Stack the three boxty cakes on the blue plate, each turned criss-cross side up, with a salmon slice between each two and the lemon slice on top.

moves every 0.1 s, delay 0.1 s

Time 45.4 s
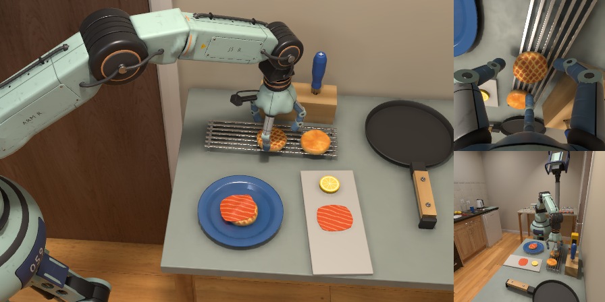C550 R527747473500600500532500595088t500448646i545526646m455526647e451658439

R500506500t500501500i499499500m501499500
R500513500
R500516500501500500500t500504500i495497500m505497500
R499516500t500505500m504498500
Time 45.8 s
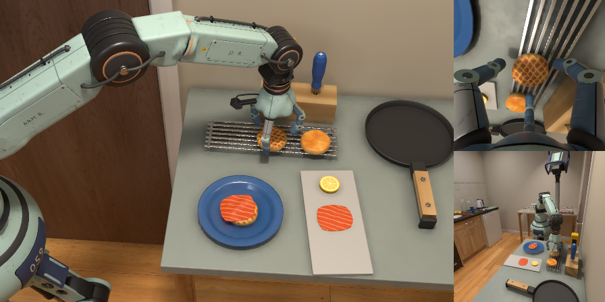C550 R527751473500600500532500595086t500448647i544526646m456526647e452659439

R500510500t500505500i495497500m504498500
R500504500t500505500i496498500m504498500
R500501500t500503500i496498500m504498500
Rt500503500i495497500m505497500
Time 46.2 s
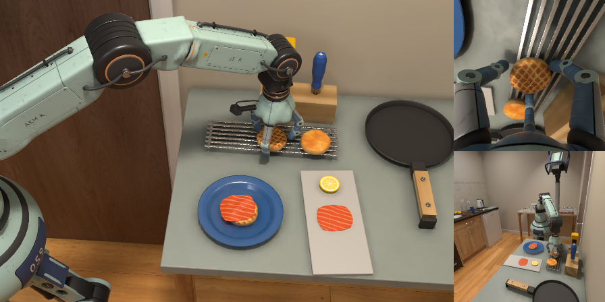C550 R526755473500600501532499595075t500454647i539523646m460523647e453660439

Rt500502500i497498500m503498500
Rt500504499i496497499m504497499
Rt500501500i499499500m501499500
Rt500504499i495497499m505497499
Rt500503500
R500501500
R500500500t500503500
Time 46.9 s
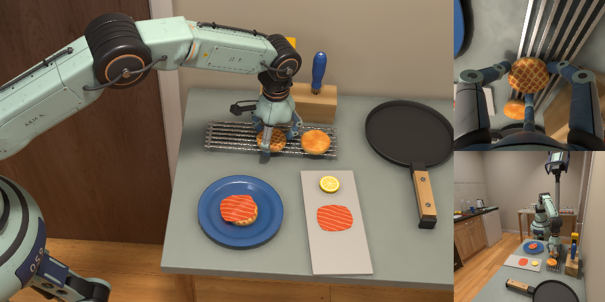C550 R526755473500600501532499595065t500458646i534520646m465520646e453660439

R500498500t500503500i496498500m504498500
R500494500
R500484500t500503500
R500474500t500504499i495497499m505498499
R500473500
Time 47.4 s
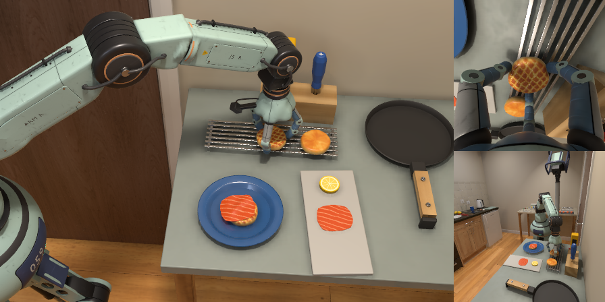C550 R526752473500600501532499595064t500459647i534520646m466520647e452659439

R499479500m505497499
R500487500
Rt500503500
hold
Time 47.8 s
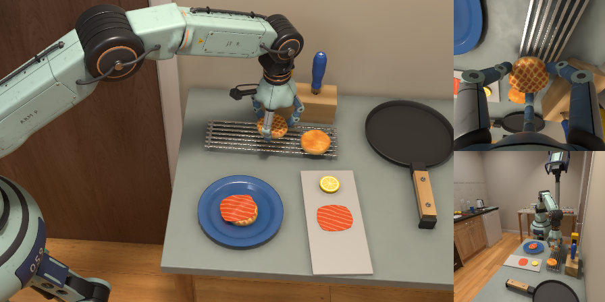C550 R526742473500600501532499595062t500460646i534519646m466519646e450655438

hold
R498499494
R495497485500501500500
R490494472
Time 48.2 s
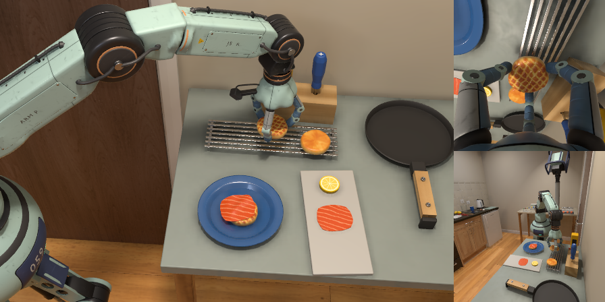C550 R526742472500600501532499595062t500460647i534519646m467519646e450655438

R486493461499502500500
R482493450499503500500
R478494444500503501500
R476496442500503501500
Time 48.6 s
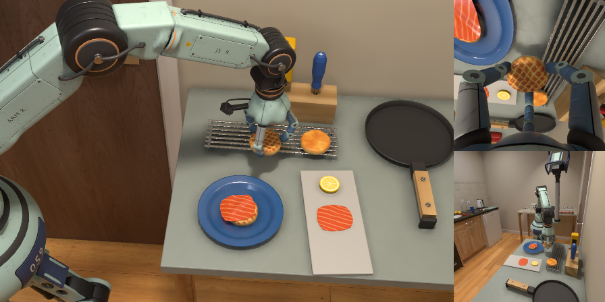C550 R521740456501600500535500594062t500460647i534519646m467519646e445643429

R477500444499503500500
R480507450
R484513461499502501500
R489518474
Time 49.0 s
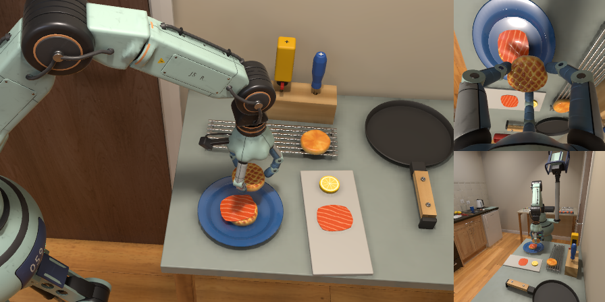C550 R511740431501600500539499592062t500460647i533519646m467519646e437633417

R494520485t500504499
R497516494
R499511499
R500506500
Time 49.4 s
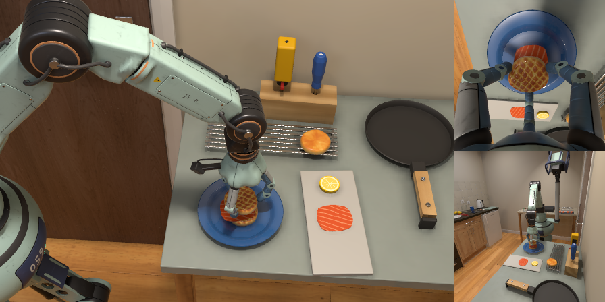C550 R507748424500600500540500592061t500461646i533519646m467519646e439634414

hold
hold
R501503501
R501507501
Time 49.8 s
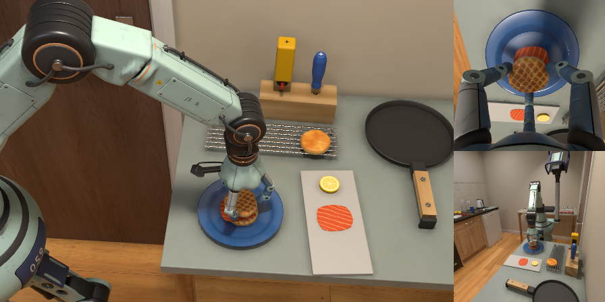C550 R507750424500600500540500592061t500461646i533519646m467519646e439634414

R501509501501501500500
R501508501
R501506501
R500503500
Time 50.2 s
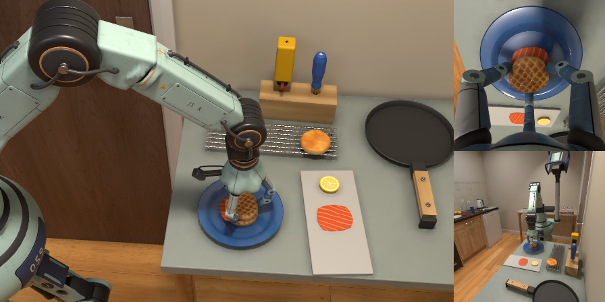C550 R508753424500600500541500591061t500461646i533519646m467519646e441636414

R500501500t500501500i497499500m502499500
Rt500498500i501501500m499501500
Rt500497500i504502500m496502500
Rt500497500m496502500
Ri503502500m497502500
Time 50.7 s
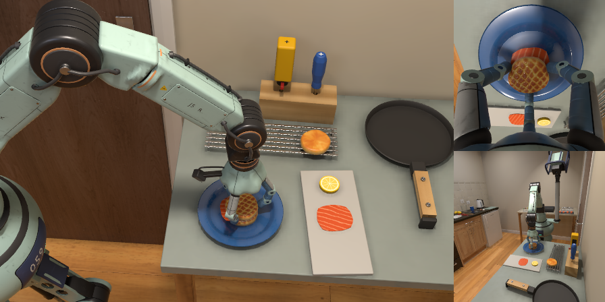C550 R508754424500600500541500591066t500458646i535520646m465520647e441636414

Rt500494500i505503500m495503500
Rt500495500
R500497500t500495500i505503500m495503500
R500484500t500497500
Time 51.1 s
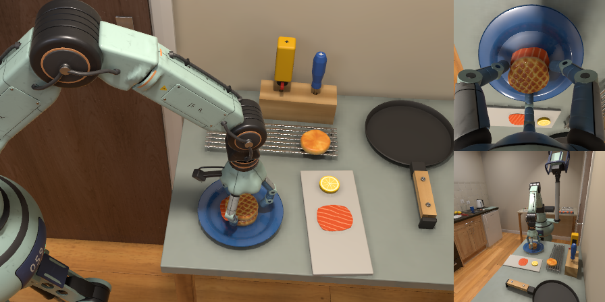C550 R508754424500600500541500591076t500453646i540523646m460523647e441636414

R500472500
R499468500
R499470500
R500481500
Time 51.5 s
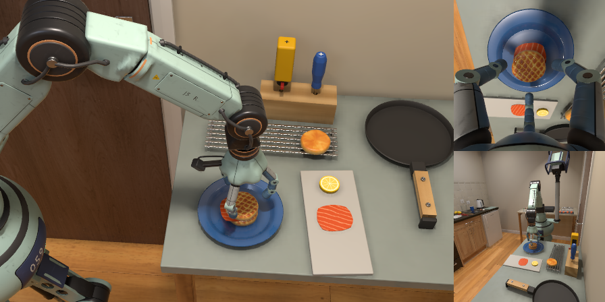C550 R508744424500600500541500591082t500451646i543525646m457524647e437632414

hold
hold
hold
R504500499500505497500t500501500i499499500m502499500
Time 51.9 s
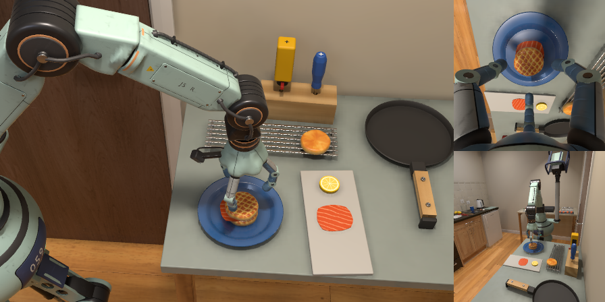C550 R508739424500600500541500591082t500451646i543525646m457524647e435630414

R510500498500512494500i499500500m501500500
R518500497502521489500t500504500i495497500m505497500
R525499497504530484500t500505500i496498500m504498500
R531499496508538481500t500505500i496497500m504498500
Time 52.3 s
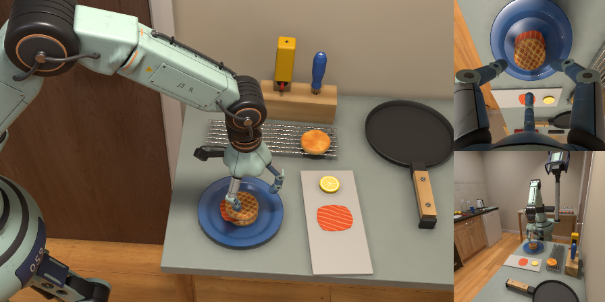C550 R513739423509600501557494582080t500452646i542524646m459524647e434630413

R536499496512543479500t500502500
R538500495517544478500t500503500i495497500m505497500
R539501495522543478500t500505500
R539503495526541479500i496498500m504497500
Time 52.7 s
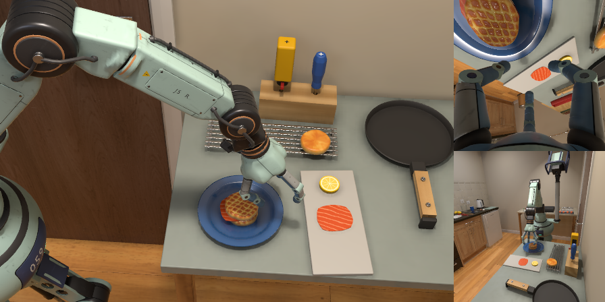C550 R531738422543590502588458523069t500457646i537521646m464521647e435630412

R537505496527537481500t500510500i496498500m504497500
R526504497521525486500t500505500i496498500m505497500
R516503497513515491500t500505500i496498500
R511502498510510494500t500503500i496498500m505498500
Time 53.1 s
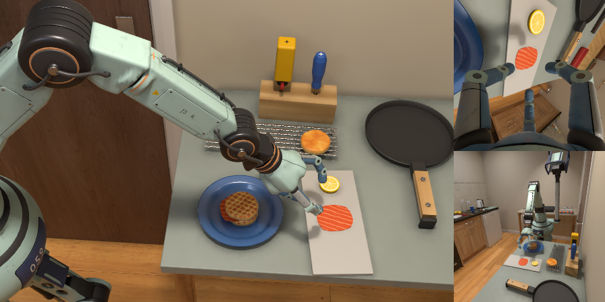C550 R544740420563578505575441469057t500465646i533519646m468518647e439634411

R510502499510508494500t500500501i499499500m501500500
R510503499510508495500t500503499i496498499m505497499
R510503499510508495500t500501500i498499500m501499500
R510502498509508495500t500504499i496498499m505497499
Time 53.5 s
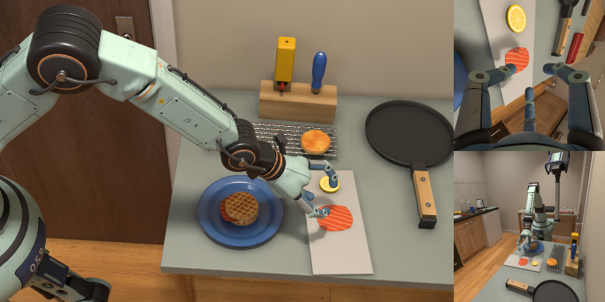C550 R550741420571570507563442448049t500468646i529517646m472516646e442637411

R513506498512510494500t500500501i500500501m501500500
R519513497519514491500t500503499i497498499m504498499
R520518497521515490500t500502501i498499501m500500501
R514521498516510493500t500503499i497498499m503498499
